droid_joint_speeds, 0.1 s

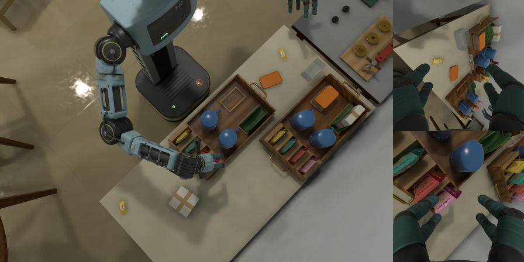R joints 53 43 -35 86 73 -91 -27, 577 -241 967, 23 36 -91, 55 72 42, 63, tips 19 -40 131, 19 40 131, -19 40 131, -19 -40 131. L joints -33 47 57 117 -91 80 -29, 398 461 994, 63 -32 -71, 67 -25 70, 94, tips 19 55 131, 19 -55 131, -19 -55 131, -19 55 131. Torso joints 684. Base. Camera 569 -303 2021, -11 10 -99, 70 71 -1

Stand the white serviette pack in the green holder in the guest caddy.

[-0.10, 0.30, 0.03, 0.00, -0.04, 0.15, -0.88, 0.43, 0.000, 0.000, 0.000, 0.000, 0.000, 0.000, 0.000, 0.000, 0.000, 0.000, 0.000, 0.000, 0.00, 0.00, 0.00, 0.00, 0.00, 0.00, 0.00, 0.16, 0.000, 0.000, 0.000, 0.000, 0.000, 0.000, 0.000, 0.000, 0.000, 0.000, 0.000, 0.000, 0.000, 0.000, 0.000, 0.00]
